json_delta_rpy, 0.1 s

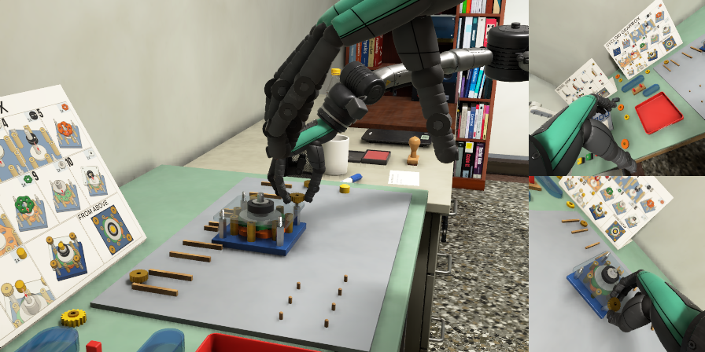R 561 -265 78, 0 0 -100, 98 19 0, 22, tips 15 28 124, 24 65 126, 6 65 125, -10 40 66, -22 39 60. L 423 292 307, 0 0 -100, -100 0 0, 96, tips 15 12 123, 21 -106 124, 4 -106 125, -13 -107 122, -28 -104 102. Base. Camera 401 732 408, 21 -94 -28, -98 -22 1

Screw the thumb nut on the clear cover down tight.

{"right": {"grip": 0.04, "thumb": {"thumb_x": 2.0, "thumb_y": 16.1, "thumb_z": -6.9}, "index": {"index_x": -1.2, "index_y": -8.3, "index_z": -3.0}, "middle": {"middle_x": -1.0, "middle_y": -7.3, "middle_z": -3.0}, "ring": {"ring_x": 0.0, "ring_y": 0.0, "ring_z": -2.0}, "little": {"little_x": 0.0, "little_y": 0.0, "little_z": -1.9}}}
